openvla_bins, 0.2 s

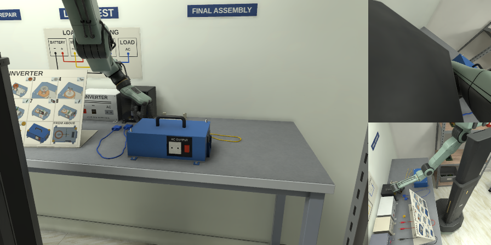R -182 -4 1204, 1 95 30, 94 10 -33, 17, tips 19 39 149, 31 75 150, 8 75 150, -14 49 71. Base. Camera 381, 0 -95 -30

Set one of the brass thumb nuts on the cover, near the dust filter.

132 127 124 128 120 125 5 128 128 128 128 128 128 128 128 128 128 128 127 128 128 128
